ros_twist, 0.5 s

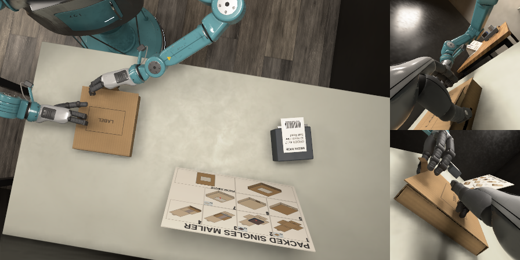R 487 -143 30, 19 33 -92, 46 80 38, 0, tips 64 95 80, 23 72 101, 5 76 111. L 415 -26 57, 3 -60 -80, -5 80 -60, 60, tips 15 -9 124, 21 -85 126, 4 -84 125. Base. Camera 723 209 1160, -7 2 -100, 29 96 0

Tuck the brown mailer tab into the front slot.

right_twist: {linear: {x: 0.000, y: 0.000, z: 0.000}, angular: {x: 0.00, y: 0.00, z: 0.00}}
right_gripper: {position: 0.000}
right_thumb: {thumb_x: 0.000, thumb_y: 0.000, thumb_z: 0.000}
right_index: {index_x: 0.000, index_y: 0.000, index_z: 0.000}
right_middle: {middle_x: 0.001, middle_y: -0.001, middle_z: -0.006}
left_twist: {linear: {x: 0.010, y: -0.005, z: -0.001}, angular: {x: 0.03, y: -0.01, z: 0.00}}
left_gripper: {position: 0.060}
left_thumb: {thumb_x: 0.000, thumb_y: 0.000, thumb_z: 0.000}
left_index: {index_x: 0.000, index_y: 0.000, index_z: 0.000}
left_middle: {middle_x: 0.000, middle_y: 0.000, middle_z: 0.000}
cmd_vel: {linear: {x: 0.000, y: 0.000}, angular: {z: 0.000}}
